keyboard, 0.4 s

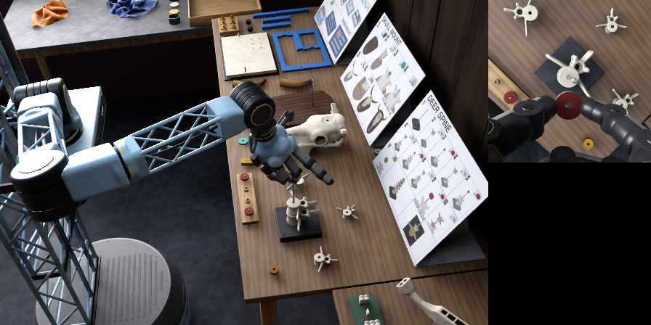R 29 963 1009, 24 95 18, 74 -6 -67, 22, tips 0 -25 175, 30 125 157, 0 21 178, -30 -25 119. Base. Camera 2041, -5 67 74, 100 8 0

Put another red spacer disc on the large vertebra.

> d3 r1 s1 e1 x14
